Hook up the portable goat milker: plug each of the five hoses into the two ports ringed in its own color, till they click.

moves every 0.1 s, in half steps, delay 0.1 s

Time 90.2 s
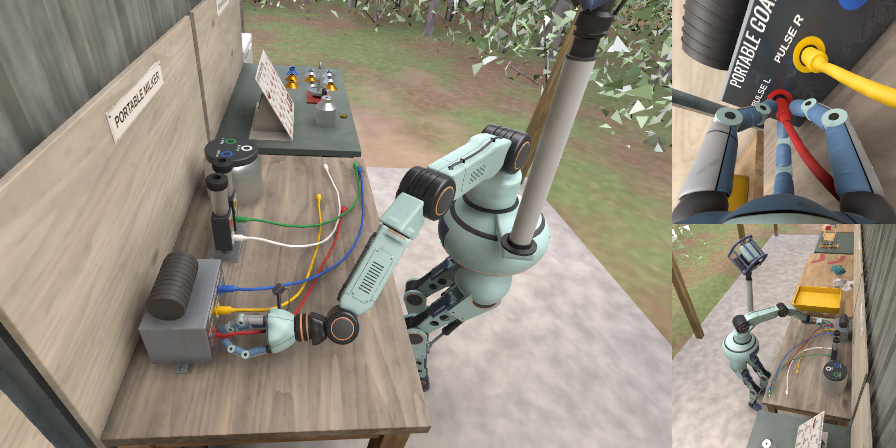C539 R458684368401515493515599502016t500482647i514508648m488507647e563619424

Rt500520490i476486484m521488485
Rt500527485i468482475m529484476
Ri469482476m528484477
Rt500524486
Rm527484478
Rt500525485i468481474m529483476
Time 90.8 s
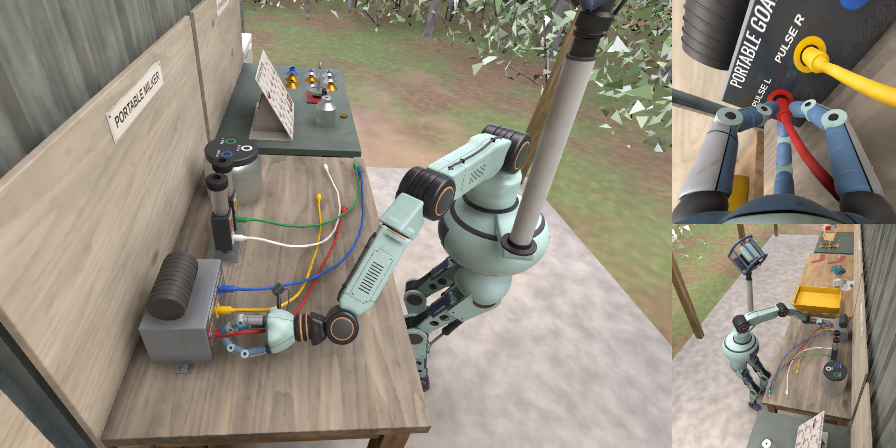C539 R458684368401515493515599502011t500485646i512508647m490506646e563619424

Rt500530480i464478467m533481469
R497498497500510494500t500532477i462477462m536479464
R492498494499518490500
R486500496500512494500t500531478i462476463m535479465
R481500499
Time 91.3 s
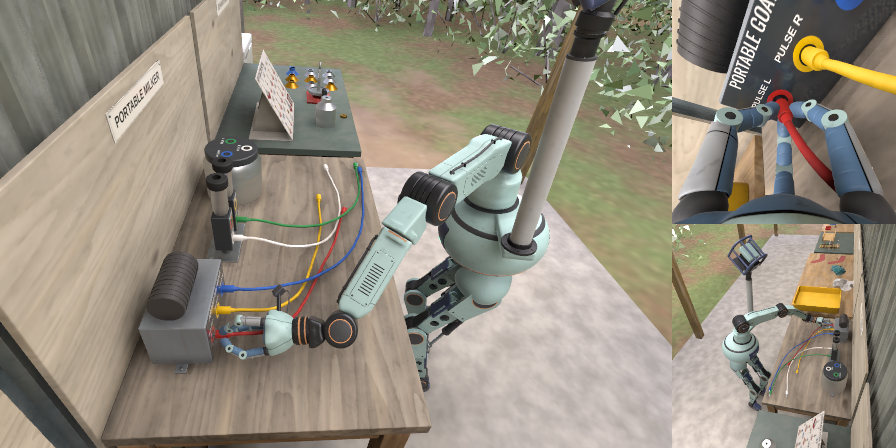C539 R458683367402519500519598500010t500486645i512509646m490506645e564622422

R475500501
R469500500499500498500
R467500501
R465502501
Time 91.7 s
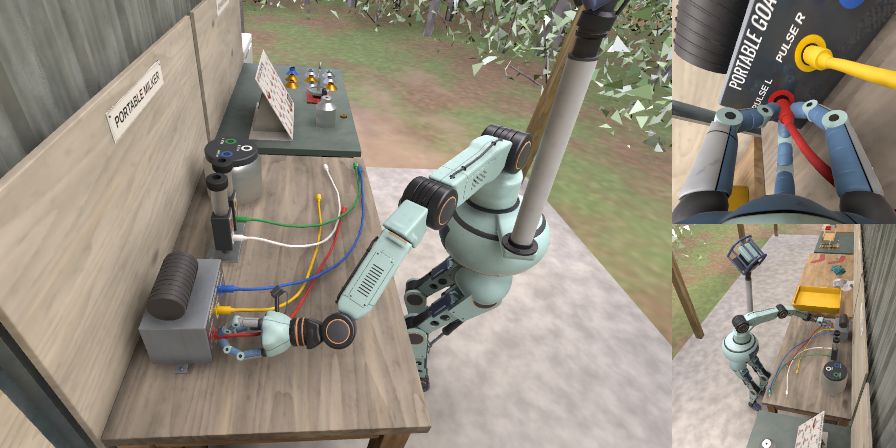C539 R457683367402519501519598501010t500488644i512510646m491507645e565625422

R465502501
R473504501
R482504503t500529481m533478468
R491504505
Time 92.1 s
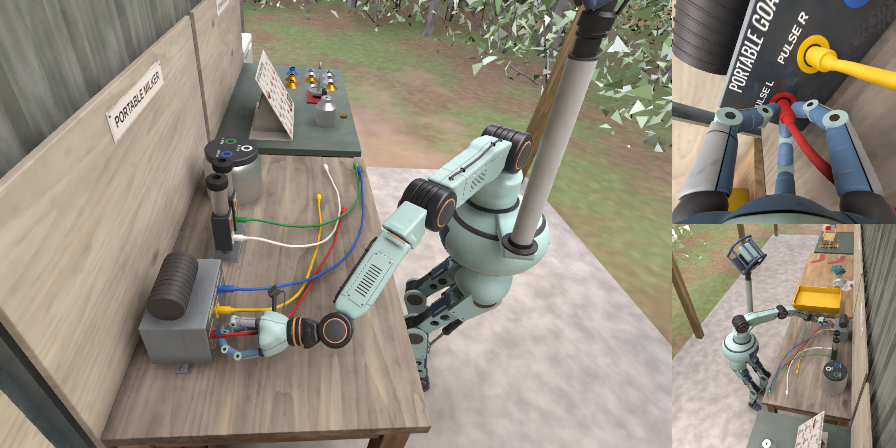C539 R455683367402519501519598501010t500488644i512510647m492508644e565627422

R493504504
hold
hold
R495502504t500529480m533479468
R499502502t500521487i470480475m524484479
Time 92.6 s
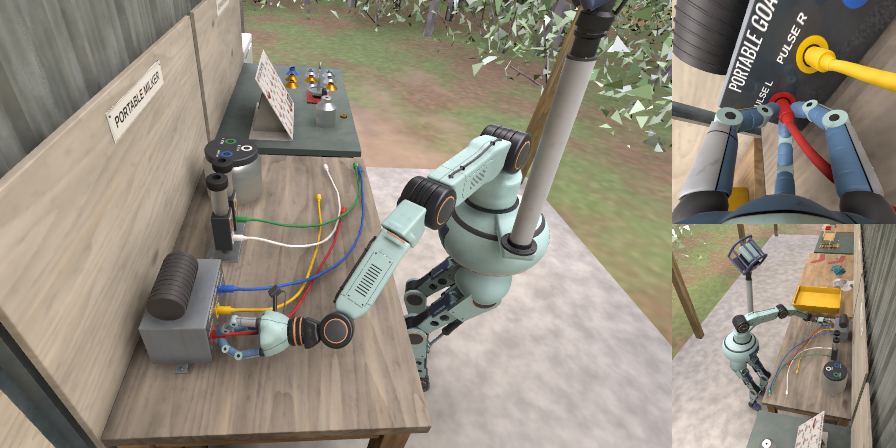C539 R456683367402519501519598501010t500487644i512510647m492507644e564625422

R499502502t500503497i491492492m504495495
Rt500489502i508502499m488504502
Rt500488502i510503499m486506502
R503496503t500488502i511504500m485507503
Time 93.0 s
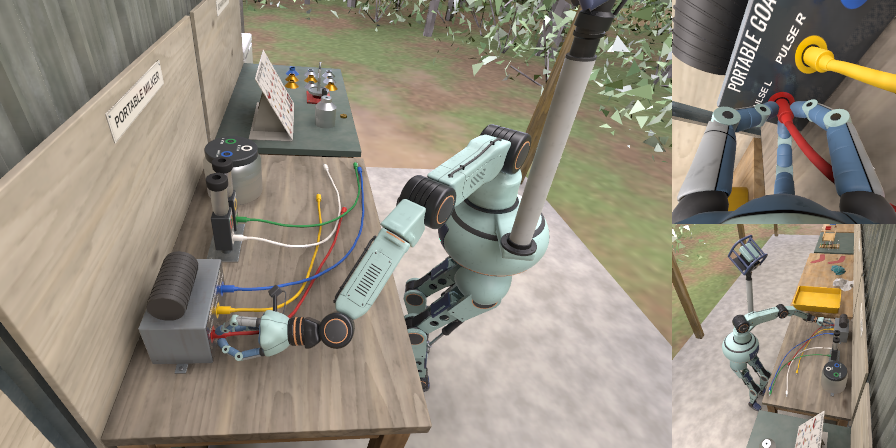C539 R456683367402519501519598501014t500484644i513510646m489507644e564624422

R519478503t500494501i507503501m493504502
R535458505502500499500t500499501i502501501m498501501
R547440514512492492500t500501500m501500500
R554436529525482487500
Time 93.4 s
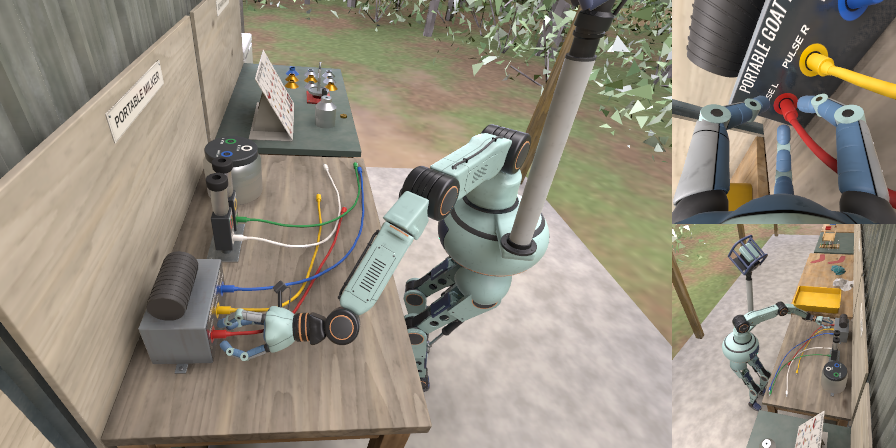C539 R459679368402520501520598501037t500473647i523513646m477513647e565615422

R549442542538470481500
R543452550546464479500
R539458560550458478500
R539464566550456480500
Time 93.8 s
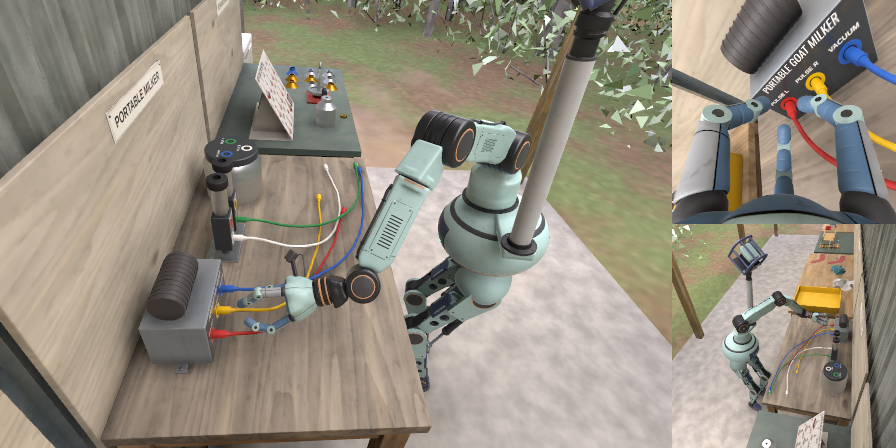C539 R470667376406532488527591531036t500474646i523513647m478513647e566585431

R540470570549454482500
R541474574550452484500
R542478576550452486500
R544484577548452487500
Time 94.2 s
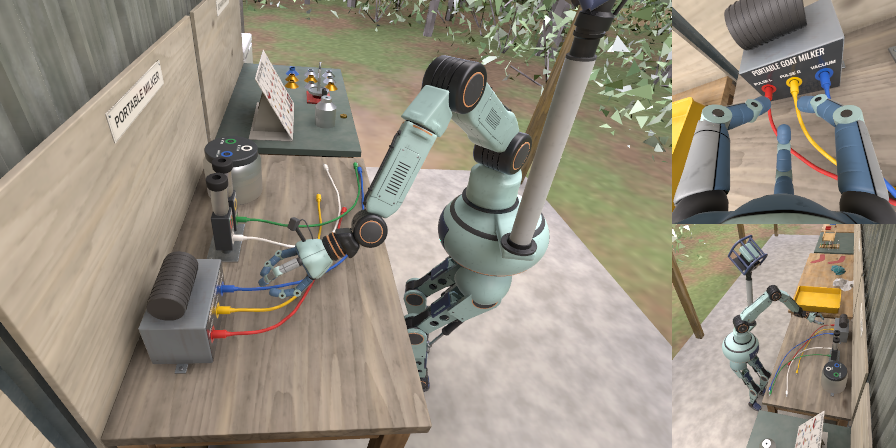C539 R479661391418550473519569570036t500474646i522513647m478513647e569563447

R544488577546452487500
R542492578547450489500
R543496579547448489500
R541500574545452490500
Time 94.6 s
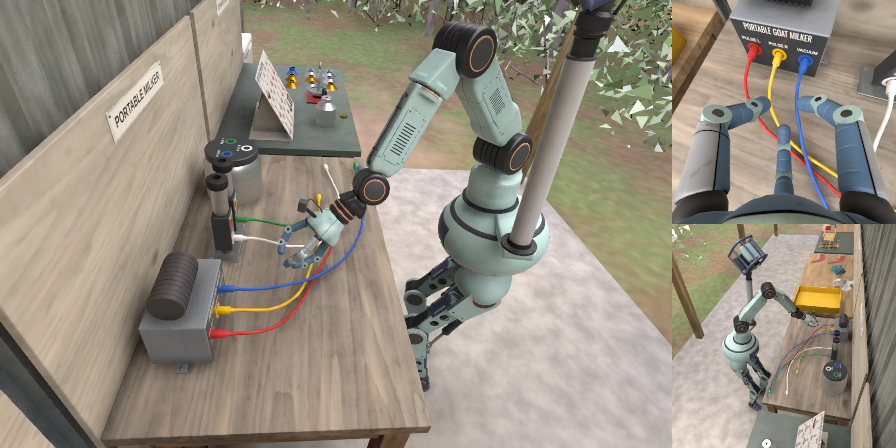C539 R489658407433566467493539592036t500474646i522513647m478513647e575550462

R530500554533466493500
R517502531519478495500
R510504522513484496500
R509504525513486496500
